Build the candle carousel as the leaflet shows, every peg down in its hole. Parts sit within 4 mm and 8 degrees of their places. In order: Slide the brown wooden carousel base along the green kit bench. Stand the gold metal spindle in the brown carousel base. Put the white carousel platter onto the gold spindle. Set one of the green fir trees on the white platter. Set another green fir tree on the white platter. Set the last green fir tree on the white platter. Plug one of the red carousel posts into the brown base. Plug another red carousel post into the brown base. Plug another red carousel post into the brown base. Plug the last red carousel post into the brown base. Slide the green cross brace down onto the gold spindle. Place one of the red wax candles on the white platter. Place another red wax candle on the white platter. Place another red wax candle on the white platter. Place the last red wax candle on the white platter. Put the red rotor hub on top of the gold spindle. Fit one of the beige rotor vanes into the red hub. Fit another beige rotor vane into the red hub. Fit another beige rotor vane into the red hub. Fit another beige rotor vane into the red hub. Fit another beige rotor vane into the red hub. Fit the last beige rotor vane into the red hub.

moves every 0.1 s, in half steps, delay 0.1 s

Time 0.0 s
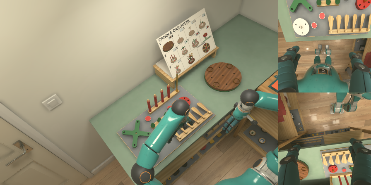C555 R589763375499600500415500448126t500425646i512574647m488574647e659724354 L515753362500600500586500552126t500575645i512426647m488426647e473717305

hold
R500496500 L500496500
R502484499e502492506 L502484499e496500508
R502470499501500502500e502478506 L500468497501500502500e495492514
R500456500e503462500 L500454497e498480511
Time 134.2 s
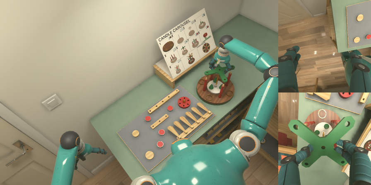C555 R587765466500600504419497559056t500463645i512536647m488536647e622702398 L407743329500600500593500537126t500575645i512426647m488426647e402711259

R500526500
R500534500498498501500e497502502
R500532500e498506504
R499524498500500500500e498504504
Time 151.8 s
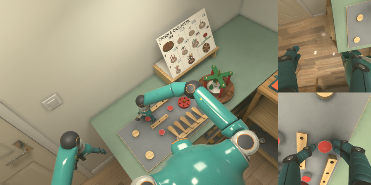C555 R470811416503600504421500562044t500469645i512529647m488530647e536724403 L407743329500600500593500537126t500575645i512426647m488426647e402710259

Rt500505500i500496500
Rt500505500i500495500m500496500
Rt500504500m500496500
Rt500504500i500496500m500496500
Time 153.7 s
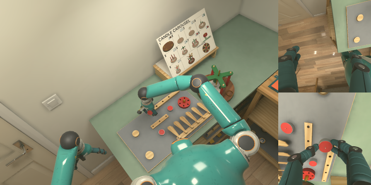C555 R480797422503600504430499572030t500477646i512524647m488524648e546713406 L407743329500600500593500537126t500575645i512426647m488426647e402710259

R596502563499538498500e572482526
R594502561500538500500e574486522
R593502563500538500500e573492517
R594502561500538500500e571494514
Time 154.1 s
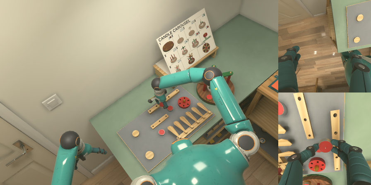C555 R500798435504600502453500588030t500477646i512524647m488524648e562710411 L407743329500600500593500537126t500575645i512426647m488426647e402710259

R596504563500538497500e567498512
R596504563502538499500e564500509
R594502564500538500500e562502506
R593500563500538500500
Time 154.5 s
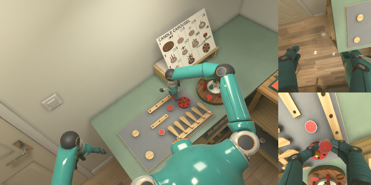C555 R521798449505600501480500598030t500477646i512524647m488524648e576710413 L407743329500600500593500537126t500575645i512426647m488426647e402710259

R594504561500538497500
R596504563502538499500
R593502563500538500500e543510500
R594504561500538500500e536512501
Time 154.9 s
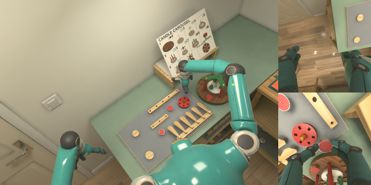C555 R542799462505600499509500600030t500477646i512524647m488524648e587712414 L407743329500600500593500537126t500575645i512426647m488426647e402710259

R593502563502538499500e531518501
R593502563502538499500e525524503
R585506556500536500500e515528504
R572510548500530500500e508530504
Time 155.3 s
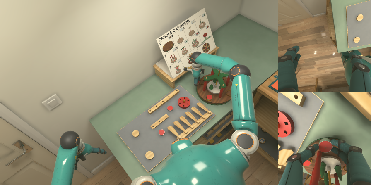C555 R561800475505600498536500593030t500477646i512524647m488524648e592717415 L407743329500600500593500537126t500575645i512426647m488426647e402710259

R544520532502518499500
R521530514
R506520505
hold
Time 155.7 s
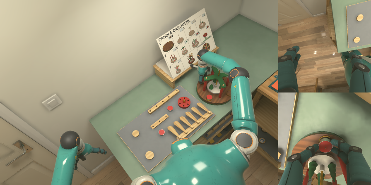C555 R568804479505600498543500590030t500477646i512524647m488524648e592722416 L407743329500600500593500537126t500575645i512426647m488426647e402710259

hold
hold
R497502500499500498500
R497506500498500497500
R497508500
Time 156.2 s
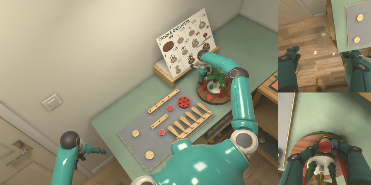C555 R568805479506600498543500590030t500477646i512524647m488524648e591723416 L407743329500600500593500537126t500575645i512426647m488426647e402710259

R498508501
R500508500
R500510500
hold
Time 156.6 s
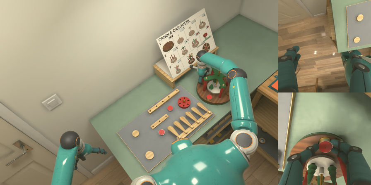C555 R568806479506600497543500590030t500477646i512524647m488524648e591724416 L407743329500600500593500537126t500575645i512426647m488426647e402710259

hold
hold
Rt500501499i500495498m500497499
Rt500501500i500498500m500499500
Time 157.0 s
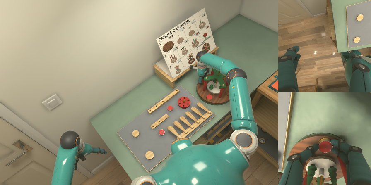C555 R568807479506600497543500590031t500477646i512524647m488524648e591725416 L407743329500600500593500537126t500575645i512426647m488426647e402710259

Rt500499500i500501500m500501500
Rt500499500i500503500m500503500
R500498500t500498500i500504500m500504500
R500494500t500496500i500505500m500505500
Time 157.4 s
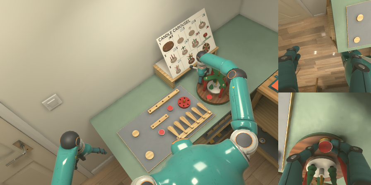C555 R567807479506600497543500590035t500474646i512526647m488526648e591725416 L407743329500600500593500537126t500575645i512426647m488426647e402710259

R500476500t500494500
R498456497t500495499m500502499
R488442487t500498499
R471444475499496498500e503452488
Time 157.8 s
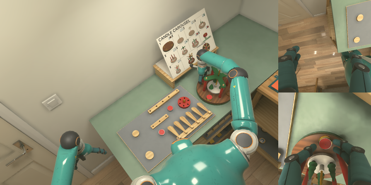C555 R567801479506600497543500590044t500469646i512530647m488530647e592719415 L407743329500600500593500537126t500575645i512426647m488426647e402710259

R449464453499482498500e502450489
R429488436500468500500e502458489
R420502428500464500500e496468491
R416500426501466502500e487472492
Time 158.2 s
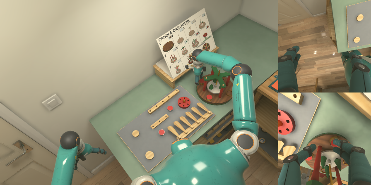C555 R555795468507600498528500596044t500469645i512530647m488530647e592710413 L407743329500600500593500537126t500575645i512426647m488426647e402711259

R416506423498466501500e476478495
R416504423498468501500e470480497
R416506423498468501500e463484498
R416504423498468501500
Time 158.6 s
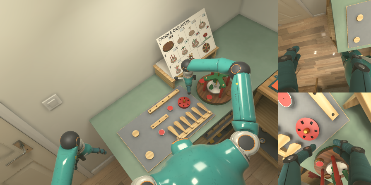C555 R537796452507600500504500600044t500469645i512530647m488530647e586706412 L407743329500600500593500537126t500575645i512426647m488426647e402711259

R416500426498468501500
R418508424498468501500
R416506426498468501500e441492495
R415504424500468500500
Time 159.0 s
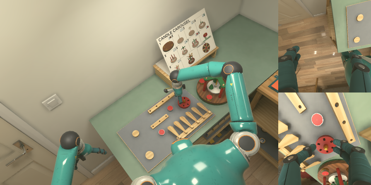C555 R519797435506600501480500598044t500469645i512530647m488530647e575704411 L407743329500600500593500537126t500575645i512426647m488426647e402710259

R416504423501468502500
R418504424500468503500
R418504424498468501500e431502485
R416504426498468501500e424504480
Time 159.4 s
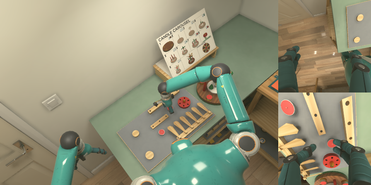C555 R500797419505600503457499590044t500469645i512530647m488530647e560704409 L407743329500600500593500537126t500575645i512426647m488426647e402710259

R416504426498468501500e425508477
R418504424498468501500e425512474
R418506424500468500500e424516470
R416504426500468500500e423518465
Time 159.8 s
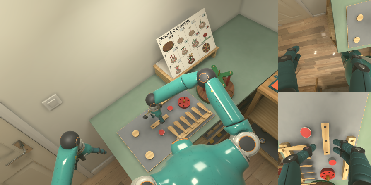C555 R482798403505600504437500578044t500469645i512530647m488530647e543707403 L407743329500600500593500537126t500575645i512426647m488426647e402710259

R415504424498468501500e424520460
R418506424498468501500e426524456
R417502427500468503500e430524450
R424504430498470501500
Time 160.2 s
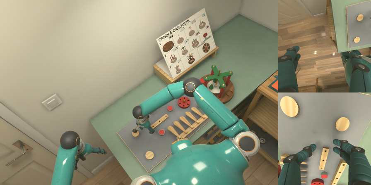C555 R464799387503600504420500560044t500469645i512530647m488530647e527712393 L407743329500600500593500537126t500575645i512426647m488426647e402711259

R439504443500478500500
R458504461501484502500
R478502481
R494500495
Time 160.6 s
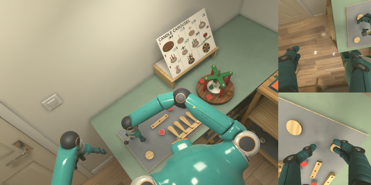C555 R452800376502600505412500547044t500469645i512530647m488530647e519716386 L407743329500600500593500537126t500575645i512426647m488426647e402711259

R500500503500500500500
hold
R500500500
hold
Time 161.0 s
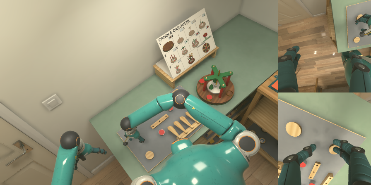C555 R452800376502600505412500547044t500469645i512530647m488530647e519716386 L407743329500600500593500537126t500575645i512426647m488426647e402711259

B500497500
B500491500
B499485500
B499479499
B499473499
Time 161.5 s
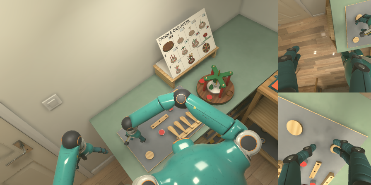C555 R456800377503600505412500547044t500469645i512530647m488530647e524716388 L411743331500600500593500537126t500575645i512426647m488426647e407711261

B499469499
B499467500
B498465500
B498464499
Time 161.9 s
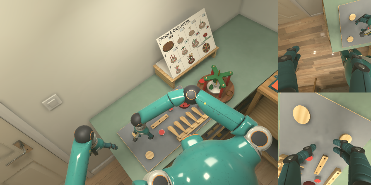C555 R469800382502600505412500547044t500469645i512530647m488530647e538716393 L424743336500600500593500537126t500575645i512426647m488426647e420711266

B498465499
B499467499
B499471500
B499475500
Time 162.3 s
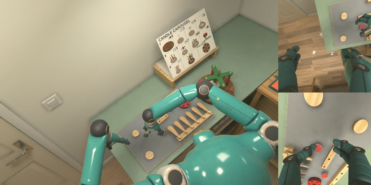C555 R483800387502600505412500548044t500469645i512530647m488530647e551716398 L438743341500600500593500536126t500575645i512426647m488426647e433711271

B499479500
B499484499
B500491499
hold
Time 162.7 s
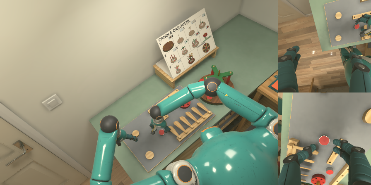C555 R491800390502600505412500548044t500469645i512530647m488530647e558716400 L446743344499600500593500536126t500575645i512426647m488426647e440711274

hold
hold
hold
hold
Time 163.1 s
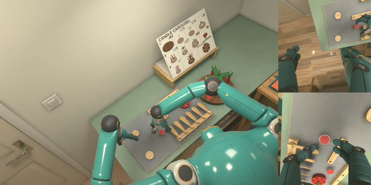C555 R491800390503600505412500548044t500469645i512530647m488530647e558716400 L445743344500600500593500536126t500575645i512426647m488426647e440711274

hold
hold
R499514498
R499530498
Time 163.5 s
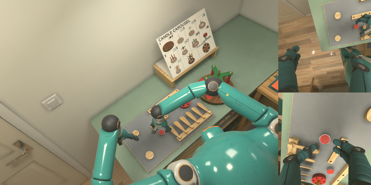C555 R491800390502600505412500548044t500469645i512530647m488530647e558717400 L446743344500600500593500536126t500575645i512426647m488426647e440711274

R499540498
R500542497
R500536497500498500500
R500528500
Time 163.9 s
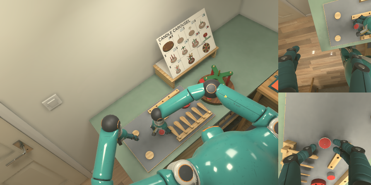C555 R491808390503600505412500548044t500469645i512530647m488530647e556722400 L446743344500600500593500536126t500575645i512426647m488426647e440711274

R500516500
hold
hold
hold
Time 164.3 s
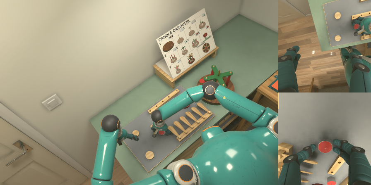C555 R491811390503600505412500547044t500469645i512530647m488530647e556724400 L446743344500600500593500536126t500575645i512426647m488426647e440711274

Rt500506500i500495500m500496500
hold
Rt500506500i500495500m500496500
Rt500505500i500495500m500496500
Rt500503500i500496499m500496500
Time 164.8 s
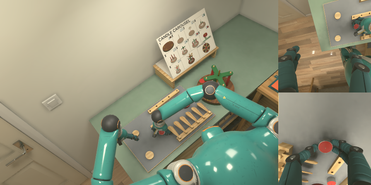C555 R491811390503600505412500547032t500476646i512524647m488525647e556724400 L446743344500600500593500536126t500575645i512426647m488426647e440711274

Rt500504500i500494499m500496500
Rt500506500i500493499m500495500
Rt500507499i500493499
Rt500509498i500493498m500494499
Rt500508497i500493498m500493498
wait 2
R500486500
R500470500
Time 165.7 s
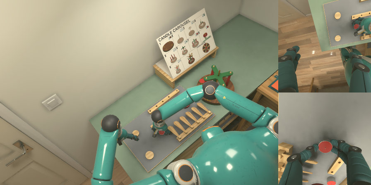C555 R491811390503600505412500547030t500476646i512523647m488524647e556723400 L446743344500600500593500536126t500575645i512426647m488426647e440711274

R501458502e507468500
R506452501
R523450507500494500500
R546456515499486498500
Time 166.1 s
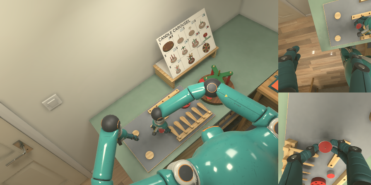C555 R492802390502600505412500547030t500476646i512523647m488524647e559716401 L446743344500600500593500536126t500575645i512426647m488426647e440711274

R577472525499476498500
R596488530498468501500e580460555
R605498533498466501500e587464555
R605498533499466498500e589472548
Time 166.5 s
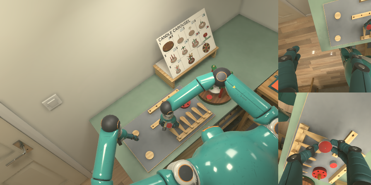C555 R509797395501600505404499529030t500476646i512523647m488524647e576707413 L446743344500600500593500536126t500575645i512426647m488426647e440710274

R606498530499466498500e591480544
R604494531500466500500e596480537
R607500532499466498500e598488533
R604498531499466498500e602490525
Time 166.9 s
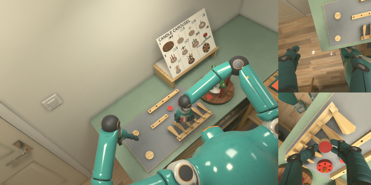C555 R532796402499600505400499504030t500476646i512523647m488524647e596703421 L446743344500600500593500536126t500575645i512426647m488426647e440711274

R604498531500466497500e605490519
R606498530500466497500e610494512
R604500531499466498500e615498506
R604496534500466500500e619498495
